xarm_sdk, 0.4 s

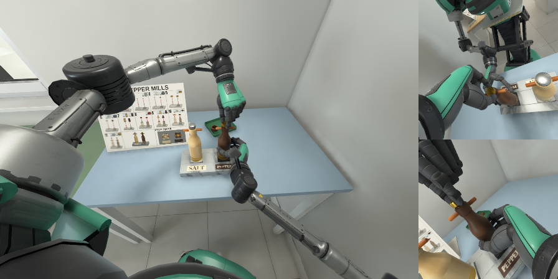R 500 122 114, 50 79 -35, 85 -52 5, 46, tips 15 14 124, 21 76 125, 4 75 125, -12 71 121, -28 90 109. L 500 128 224, 0 -1 -100, 76 65 0, 10, tips 19 -29 124, 16 -62 126, 6 -45 63, -10 -43 56, -22 -42 51. Base. Head 21 40. Camera 113 31 530, 66 28 -70, 36 -93 -3
right.set_servo_cartesian([499.9, 122.4, 114.4, 171.4, -69.4, 66.8])
right.set_gripper_position(412)
right.move_thumb(14.9, 13.9, 124.1)
right.move_index(20.8, 75.5, 125.4)
right.move_middle(4.5, 75.2, 125.1)
right.move_ring(-12.1, 71.3, 121.3)
right.move_little(-27.9, 90.1, 109.0)
left.set_servo_cartesian([499.6, 128.0, 223.6, -179.9, 0.3, 130.2])
left.set_gripper_position(88)
left.move_thumb(18.7, -28.9, 124.2)
left.move_index(15.6, -62.5, 125.6)
left.move_middle(6.5, -45.2, 62.7)
left.move_ring(-10.3, -43.1, 56.0)
left.move_little(-22.0, -41.6, 50.9)
base.move(0.0, 0.0, 0.0)
head.move(21.4, 40.2)

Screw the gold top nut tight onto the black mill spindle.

right.set_servo_cartesian([500.1, 122.2, 114.0, 171.1, -69.2, 67.1])
right.set_gripper_position(281)
right.move_thumb(12.2, 32.0, 121.1)
right.move_index(20.7, 64.9, 123.2)
right.move_middle(4.7, 70.7, 124.1)
right.move_ring(-12.1, 70.3, 121.3)
right.move_little(-27.8, 90.2, 109.0)
left.set_servo_cartesian([499.5, 127.9, 223.9, -179.8, -0.2, 120.3])
left.set_gripper_position(0)
left.move_thumb(13.6, -46.9, 118.2)
left.move_index(18.6, -44.3, 119.1)
left.move_middle(6.4, -45.2, 62.6)
left.move_ring(-10.7, -42.6, 55.5)
left.move_little(-21.4, -40.9, 51.0)
head.move(21.3, 40.2)
